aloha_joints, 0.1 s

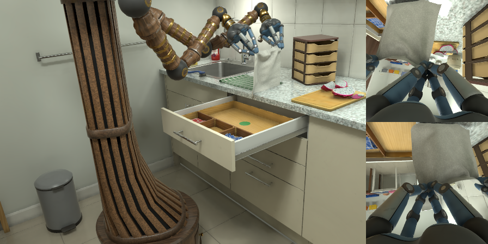R joints -60 37 19 96 -67 -112 21, 661 61 1143, 49 -56 -67, 79 -5 61, 0, tips 0 -11 179, 14 -1 182, 2 8 182, -10 2 182. L joints 8 46 1 76 52 -111 -99, 832 142 1142, 11 -74 -67, 47 63 -62, 0, tips 0 8 181, 10 1 184, -2 -10 184, -10 0 184. Torso joints 455. Base. Camera 108 -1552 1413, 9 93 -35, 99 -12 -8
[0.141, 0.806, 0.010, 1.322, 0.911, -1.936, -1.733, 0.00, 0.000, 0.008, 0.181, 0.010, 0.001, 0.184, -0.002, -0.010, 0.184, -0.010, 0.000, 0.184, -1.047, 0.651, 0.336, 1.669, -1.176, -1.948, 0.363, 0.00, 0.000, -0.011, 0.179, 0.014, -0.001, 0.182, 0.002, 0.008, 0.182, -0.010, 0.002, 0.182, 0.455, 0.000, 0.000, 0.000]

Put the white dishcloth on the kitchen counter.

[0.146, 0.810, -0.035, 1.299, 0.911, -1.903, -1.729, 0.00, 0.000, -0.027, 0.154, -0.045, 0.000, 0.141, 0.000, 0.046, 0.139, 0.045, 0.000, 0.141, -1.093, 0.646, 0.430, 1.685, -1.185, -1.896, 0.351, 0.00, 0.000, 0.021, 0.156, -0.036, 0.000, 0.141, 0.000, -0.041, 0.141, 0.039, 0.000, 0.140, 0.455, 0.000, 0.000, 0.000]
